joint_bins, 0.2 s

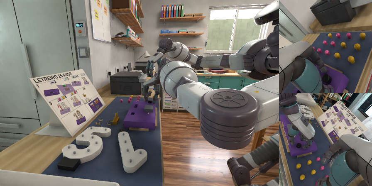R joints 105 67 -56 112 89 -72 2, 698 -296 217, 1 0 -100, 77 64 1, 40, tips 22 28 153, 34 88 155, 9 89 155. L joints 104 26 -74 109 49 -75 45, 720 -113 77, 6 0 -100, -82 57 -5, 22, tips 21 -28 153, 22 -87 155, 9 -54 92. Torso joints 386. Base. Camera 683 716 354, 12 -96 -27, -99 -13 0

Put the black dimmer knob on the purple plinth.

128 128 128 128 128 128 128 85 128 128 128 128 128 128 128 128 128 132 127 129 127 133 126 128 58 128 127 128 128 128 128 128 128 128 128 128 128 128
